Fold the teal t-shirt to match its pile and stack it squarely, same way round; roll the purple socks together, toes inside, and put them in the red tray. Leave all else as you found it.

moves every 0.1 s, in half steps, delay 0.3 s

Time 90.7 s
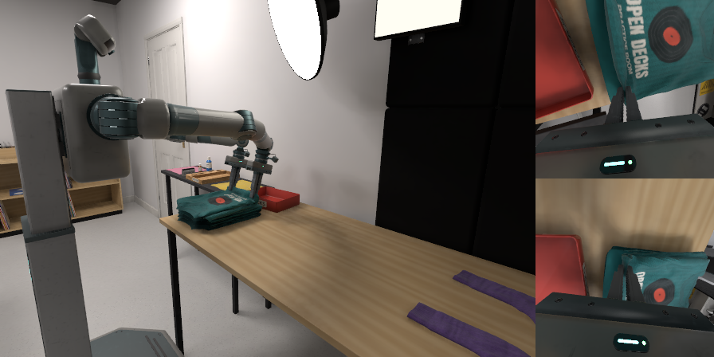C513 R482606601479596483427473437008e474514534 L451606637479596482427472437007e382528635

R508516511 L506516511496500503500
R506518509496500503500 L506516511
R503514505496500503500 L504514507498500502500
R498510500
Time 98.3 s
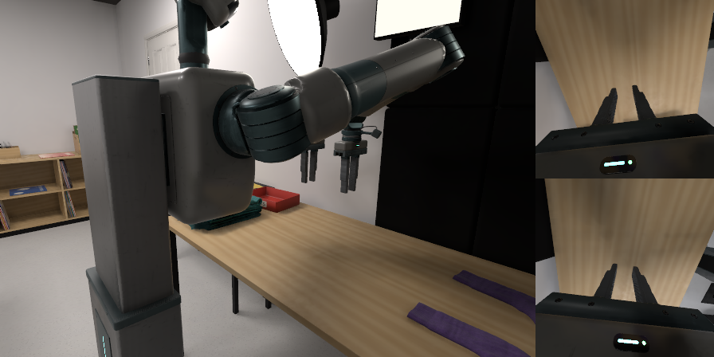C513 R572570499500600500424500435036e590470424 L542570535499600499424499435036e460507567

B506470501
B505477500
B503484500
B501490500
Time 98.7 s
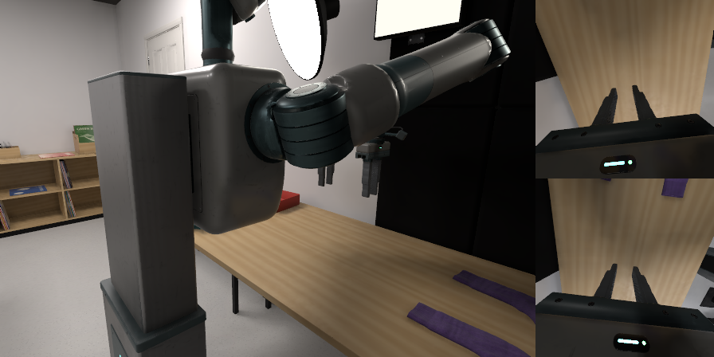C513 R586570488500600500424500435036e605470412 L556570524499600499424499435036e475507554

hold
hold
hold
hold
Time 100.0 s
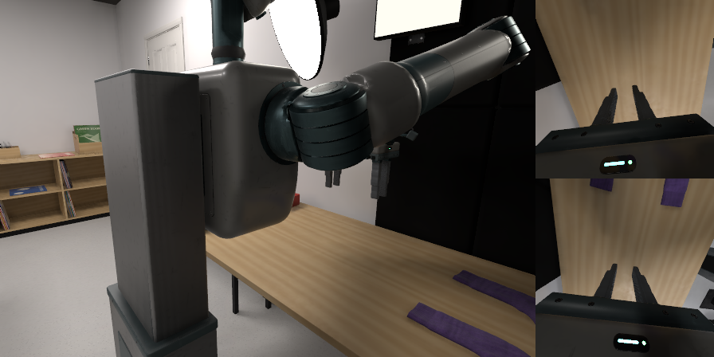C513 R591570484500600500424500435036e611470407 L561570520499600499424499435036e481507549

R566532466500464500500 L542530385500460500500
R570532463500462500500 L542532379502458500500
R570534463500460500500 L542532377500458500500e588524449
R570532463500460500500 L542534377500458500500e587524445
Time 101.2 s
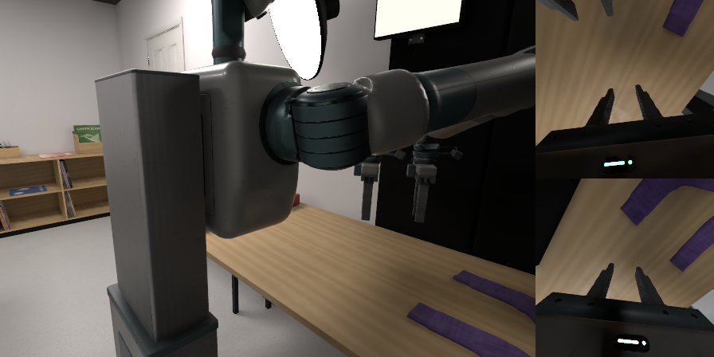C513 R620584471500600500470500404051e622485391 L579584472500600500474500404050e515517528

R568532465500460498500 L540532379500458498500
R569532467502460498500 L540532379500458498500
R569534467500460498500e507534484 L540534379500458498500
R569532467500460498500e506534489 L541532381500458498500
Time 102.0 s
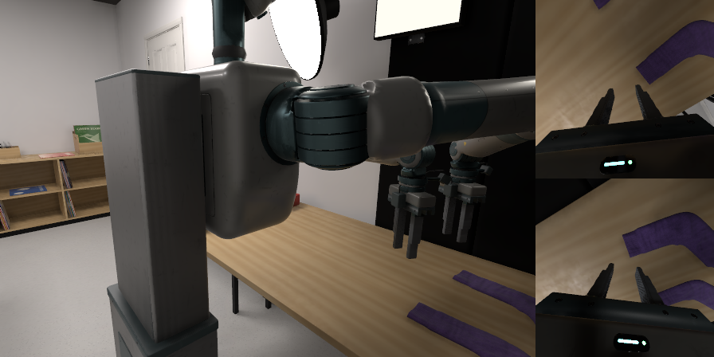C513 R643596460500600500515500401051e627496382 L594596433499600500521500402050e538527497

R526512487 L515512452500482498500
R511504494
L500500492
hold
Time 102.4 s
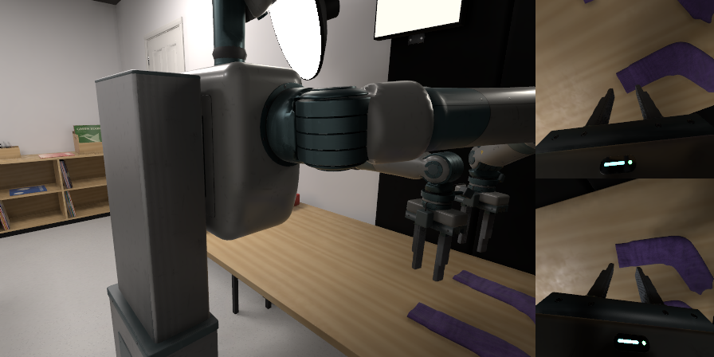C513 R654601455499600500535500406051e627501380 L600601416499600500541500409050e544530480

hold
hold
hold
L496498501
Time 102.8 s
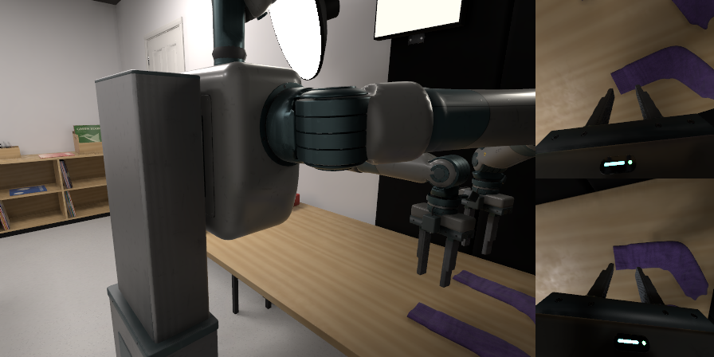C513 R655601454500600500538500408051e627502380 L601601413500600500545500411050e545531477

R496498503 L496498503
L497500505
hold
hold
hold
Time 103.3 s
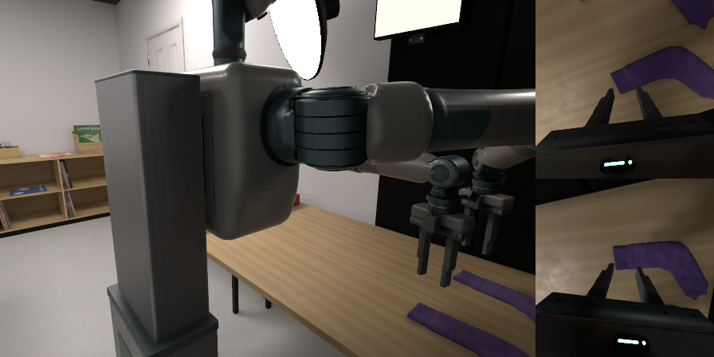C513 R655602454500600500538500408051e627502380 L601601413500600500545500411050e545531477

R498510498 L496508499e501500496
R498522498 L496522499
R498542498 L496542499
R498556500 L496558499
R498568500500498500500 L495566497
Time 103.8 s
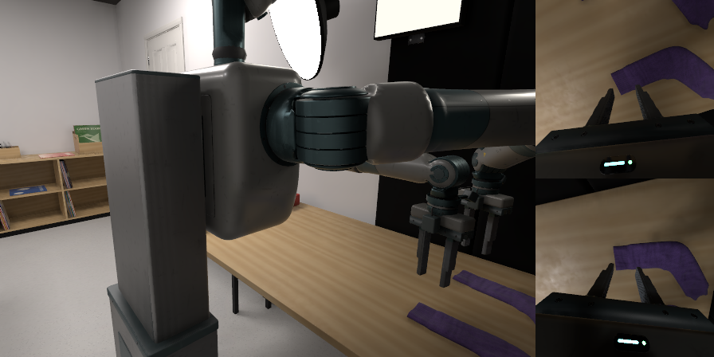C513 R655602454500600500538500408051e627502380 L601602413500600500545500411050e545531477

R498570500 L495570497
R498572498 L495572497
R498568498 L495570497
R498560498 L494560499
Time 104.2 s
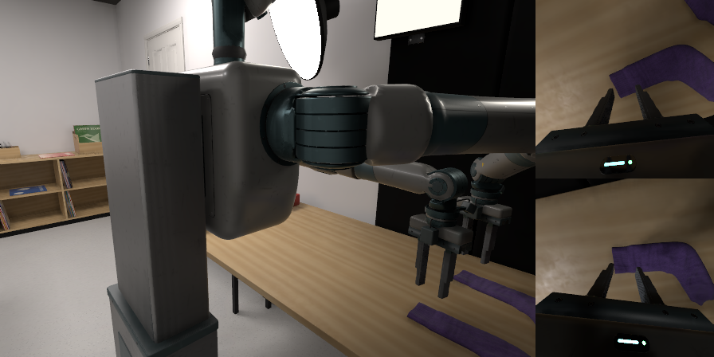C513 R656610455500600500538500408051e627507382 L601610413500600500545500411050e544536476

R498546498 L496546499e495520487
R498528500 L496528499
hold
hold
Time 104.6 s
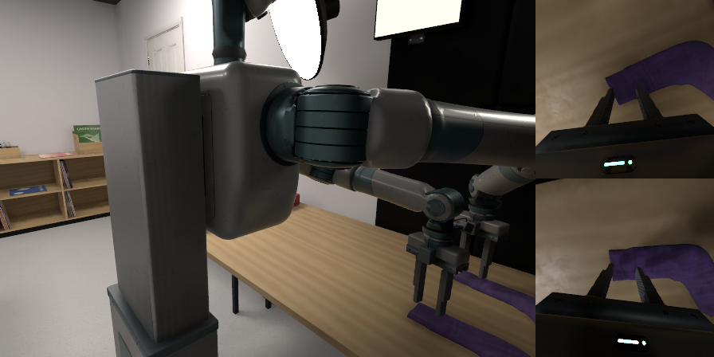C513 R656622454500600500539500408051e626515384 L601622412500600500545500411050e542542473

hold
hold
R498498498 L496500501
R498500498 L496502501
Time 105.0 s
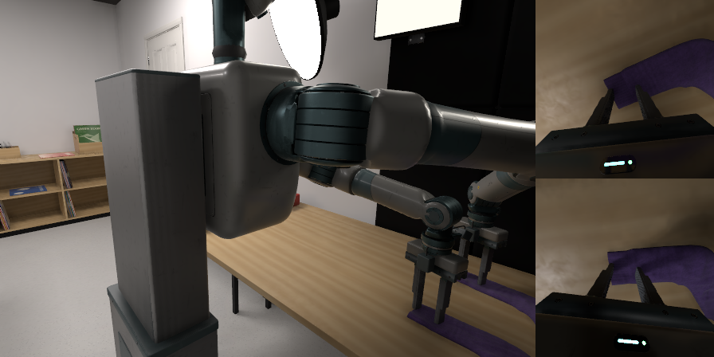C513 R656626454500600500539500408051e626517385 L601626412500600500545500411050e542543472

R498504498 L498504500
R498506500 L498504500
R496506501 L498504500
R496506501 L496506501
R496506499 L496506501
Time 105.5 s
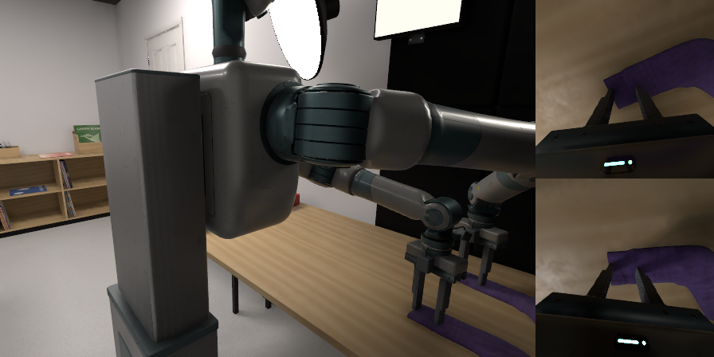C513 R656627454500600500539500408051e626518385 L601626412500600500545500411050e542544472

L498506500
L498506500
hold
hold
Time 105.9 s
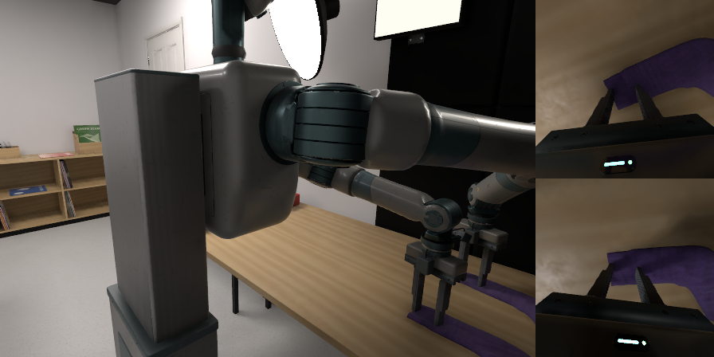C513 R656627454500600500539500408051e625518386 L600627412500600500545500411050e542544472

R496504501500500500494 L498504500500500500494
hold
R496504499500500500494
L498504500500500500494
R498504498500500500494
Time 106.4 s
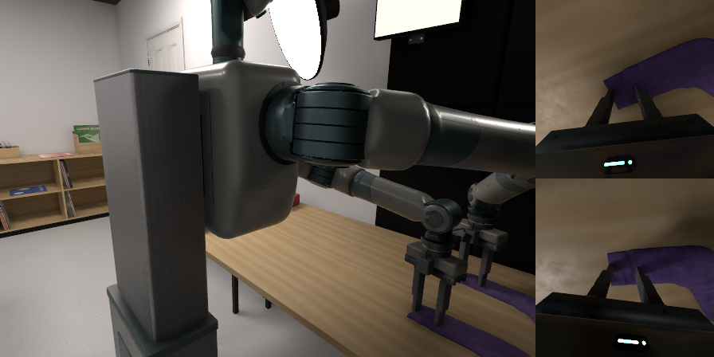C513 R656627454500600500539500408045e625519386 L601627412500600500545500411049e542544472

L498504500500500500494
R498504498500500500494
L496502501500500500494
R498504498498500500494
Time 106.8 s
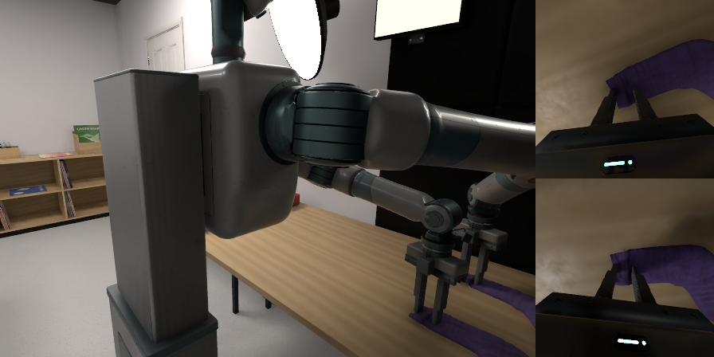C513 R656627454500600501539501408033e625519385 L601627412500600500545500411039e542544471

L496504501500500500494
R496504499500500500494
L498504500500500500494
R495504497500500500494
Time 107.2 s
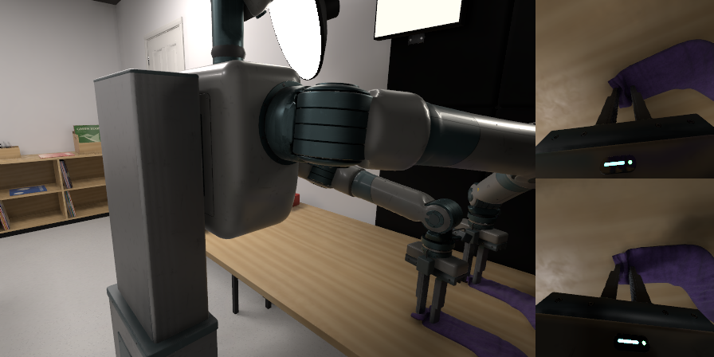C513 R656627454500600501539501408022e625519385 L601627412500600501545500411027e542544471

L498504500500500500494
R498504498498500500497
L496502501500500500497
R496504499500500500497
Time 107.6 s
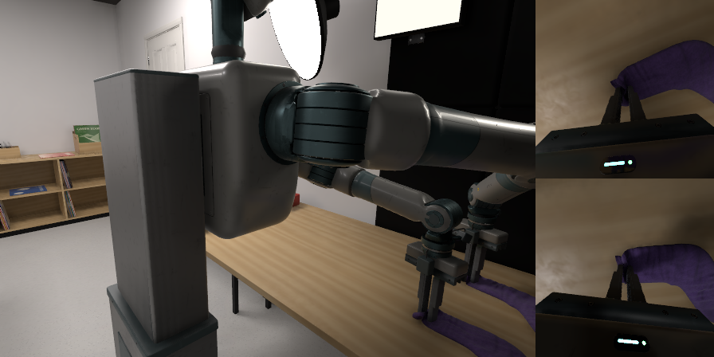C513 R656627454500600501539501408010e625519385 L601627412500600501545501411016e542544471

L496504501500500500497
hold
R496506499
hold
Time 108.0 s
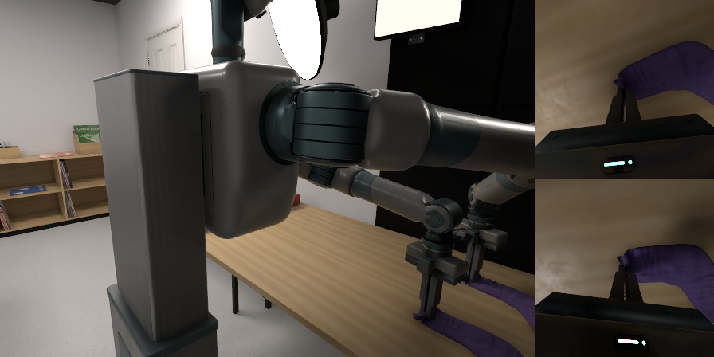C513 R656627454500600500539500408004e625519386 L601627412500600501545501411006e542544471

R496504499498500500504
L498504500500500500504
hold
hold
R496506499
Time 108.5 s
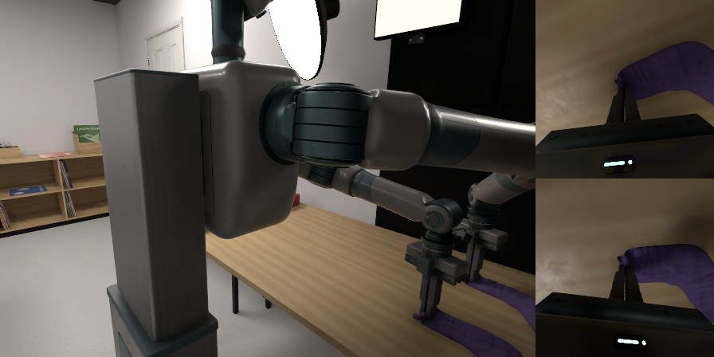C513 R656627454500600501539501408004e625519385 L601627412500600501545501411004e542544471

hold
hold
R496504499
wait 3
R495490497 L495498505
R495474497 L494494509
R495450495500502500500 L491488518
R495428495 L489480525498502498500
R491414498 L488480529498500498500
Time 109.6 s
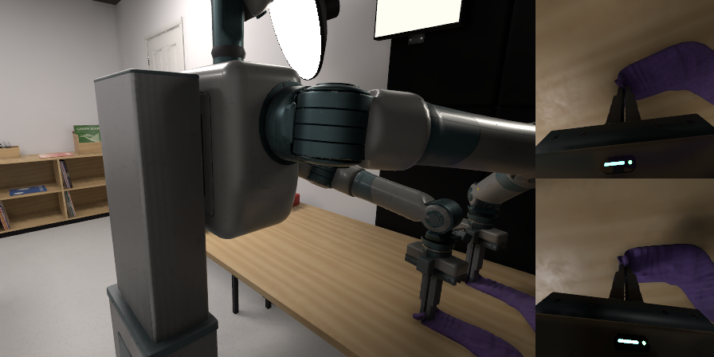C513 R656627454500600500539500408004e625519386 L600627412500600501545501411005e542544471

R488410502500498500500 L486482533
R485410507500494500500 L487488535500496500500
R484412510500490500500 L485492538500492500500
R480412512498488500500 L485496538500490502500
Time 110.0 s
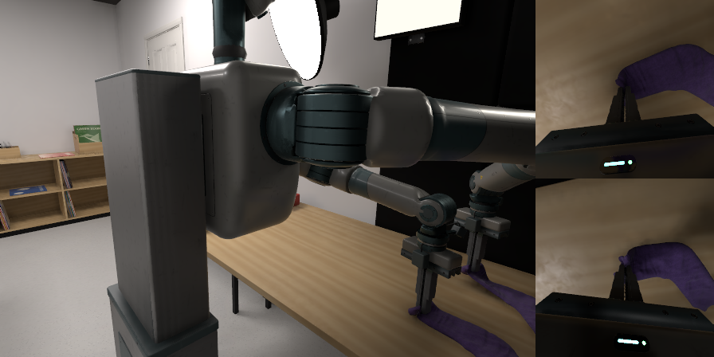C513 R655616454500600500538500408004e627512382 L599625416501600500545500411005e541544476

R480412512498488500500 L485498538500490500500
R480410514500488500500e497450505 L485498538500490500500
R480412512500488500500 L484498540500490500500
R480412514500488500500 L484496540500490500500
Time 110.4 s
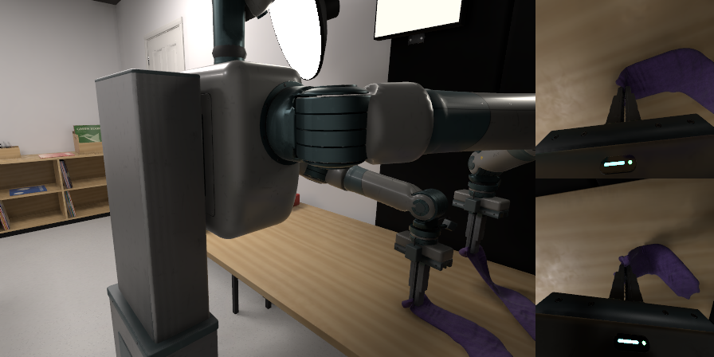C513 R653602455500600500543500410004e628504380 L597624422500600500548500413005e539543482

R480412512500488500500 L486496540500492500500
R480412514500490500500 L486496540500492500500
R480412514500490500500 L486498540500490500500e486494533
R482412514498490500500 L486498540500490500500
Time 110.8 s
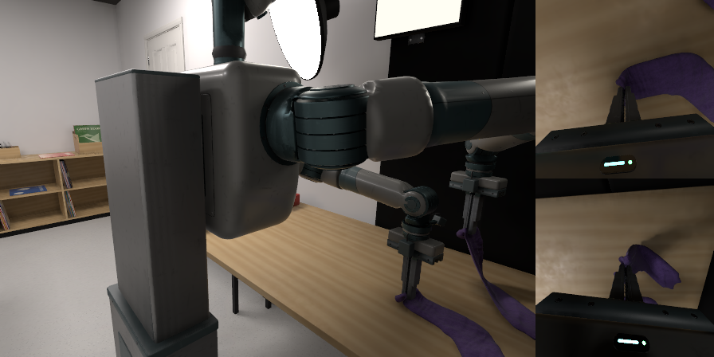C513 R650588457500600500549500413004e627495379 L595624428500600500553500415005e537544488

R480412512498488500500 L486498540500490500500
R480412514500488500500 L486498540500492500500
R480412514500488500500 L486496540500492500500
R480412512500488500500e489460515 L486496540500490500500
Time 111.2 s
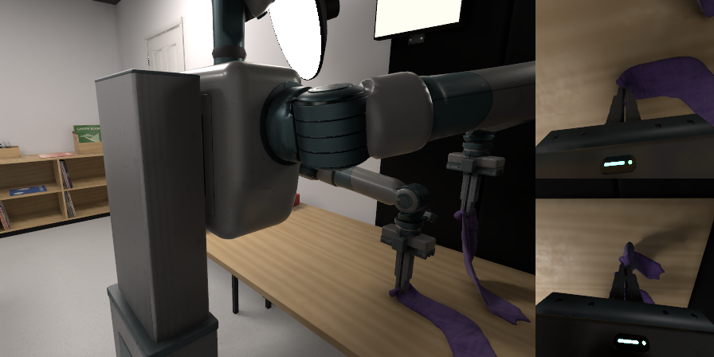C513 R648574460500600500554500416004e626488379 L593624435500600500558500418005e534543494

R479412515500488500500e485454517 L486496540500490500500
R479412515500488500500e485458517 L484498540500490500500
R480412514500488500500 L484498540500492500500
R480412514500490500500 L486498540500490500500
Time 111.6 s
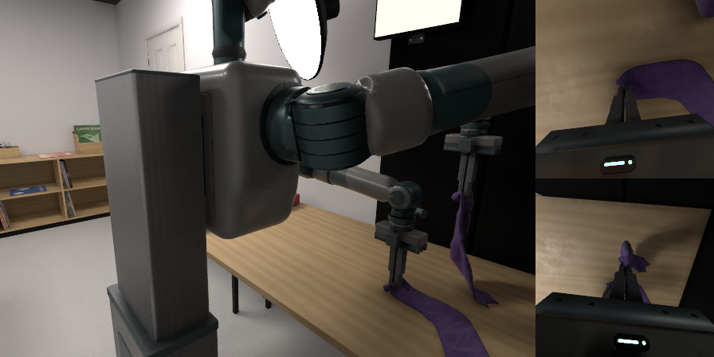C513 R645560462500600500560500420004e625482379 L591623441500600500562500421005e531543500

R480412512498490500500 L485496538500490500500
R480412512498490500500 L486498540500490500500
R480414514500488500500 L485498538500492500500
R484426511500490498500 L486498533500492500500
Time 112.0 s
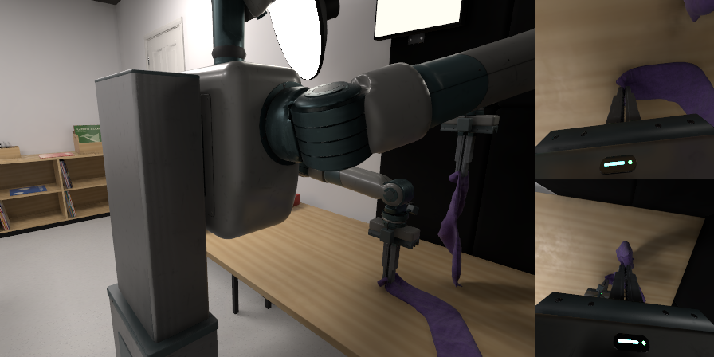C513 R642546464500600500565500424004e622474381 L589623448500600500566500425005e528543505

R486442509500492498500 L489498525
R489464504 L493498516500496500500
R493480504500498500500
R496492501 L496498503
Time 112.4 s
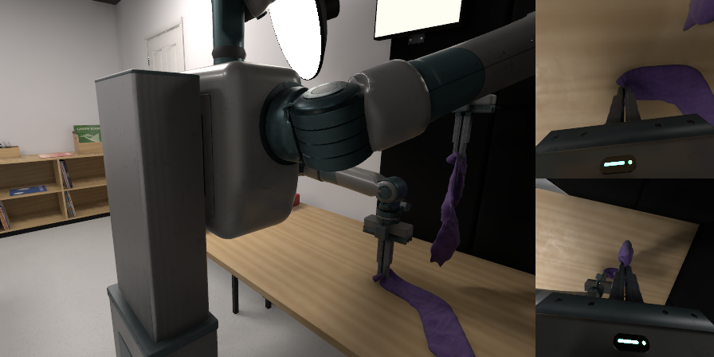C513 R640533466500600500569500428004e620469383 L587623454500600500569500428005e525543509

hold
hold
hold
B500502500
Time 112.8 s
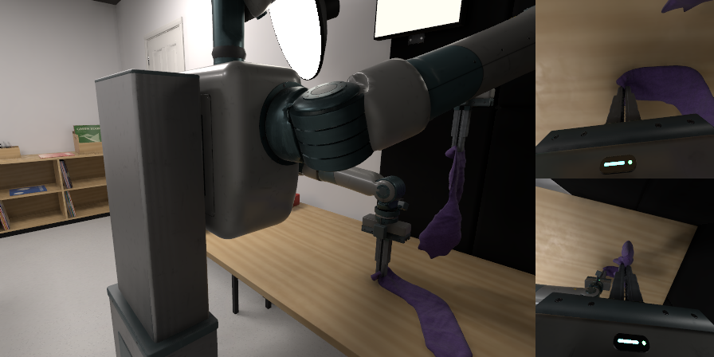C513 R639530467500600500570500429004e619467384 L587623455500600500570500429005e524543511

B498508500
B496517500
B494528500
B491538500
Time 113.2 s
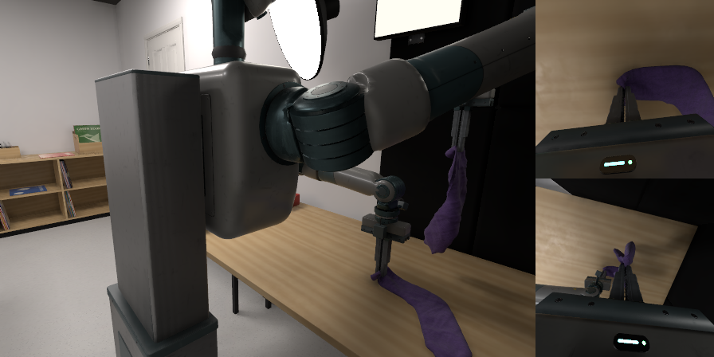C513 R639530467500600500570500429004e619467384 L587623455500600500570500429005e523543511

B489547500
B488553500
B487558500
B486562500
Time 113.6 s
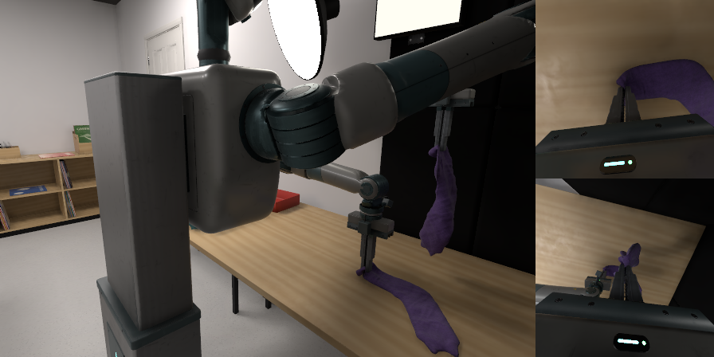C513 R628530476500600500570500429004e609466391 L575623464500600500570500429005e514543518

B486564500
B485564500
B485563500
B486560500
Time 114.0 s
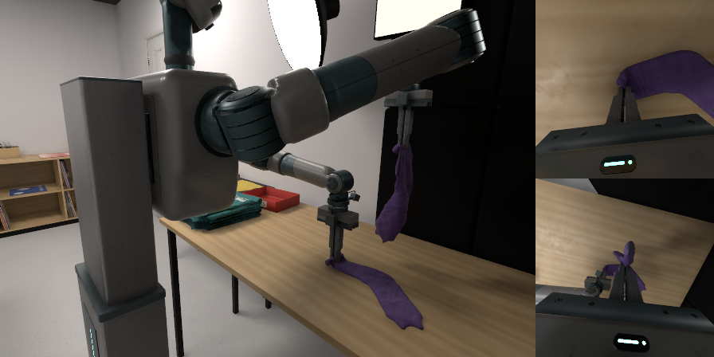C513 R606530492500600500570500428004e588467406 L554623480500600500570500429005e493543534

B488555500
B489549501
B491542501
B493533500
